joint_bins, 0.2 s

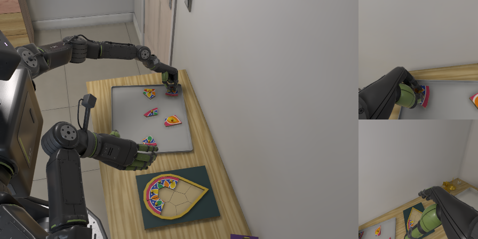R joints 105 48 -69 143 -112 91 -39, 387 -73 449, 33 65 -68, 87 -50 -6, 96, tips 15 -12 123, 21 106 124, 4 106 125, -13 107 122, -28 104 102. L joints 37 55 -44 46 102 -32 -4, 561 528 33, 20 -41 -89, -90 -43 0, 0, tips 15 -36 124, 16 -56 126, 6 -44 70, -10 -40 62, -21 -39 56. Torso joints 394. Base. Camera 390 -673 1264, 12 63 -77, 99 -9 8

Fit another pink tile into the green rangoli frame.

127 128 128 128 127 128 128 255 128 128 128 128 128 128 128 128 128 128 128 128 128 128 128 133 134 117 134 132 130 135 1 128 128 128 128 128 128 128 128 127 128 128 127 127 128 127 129 128 128 128
